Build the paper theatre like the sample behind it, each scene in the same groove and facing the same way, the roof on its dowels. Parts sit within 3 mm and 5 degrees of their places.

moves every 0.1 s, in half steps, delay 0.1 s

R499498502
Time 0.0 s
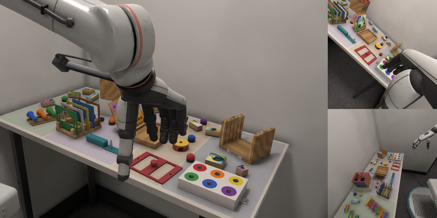C523 R495583386501600500538500593136t521485675i530648677m506649678r482650673l460647646e392495385

B504500498
B514501493
B528503486
B542504480
B552504476
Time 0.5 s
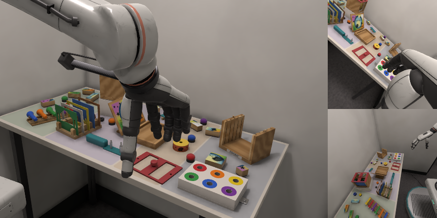C523 R499583392501600500541500591136t521484675i530648677m506649678r482650673l460647646e396495395

B557505473
B560505471
B559504471
B555504473
B545504478
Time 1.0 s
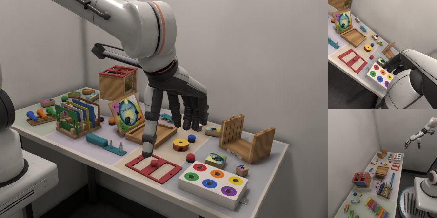C523 R509583408501600500550500587136t521484675i530648677m506649678r482650673l460647646e405495418

B536503482
B522502489
hold
hold
hold
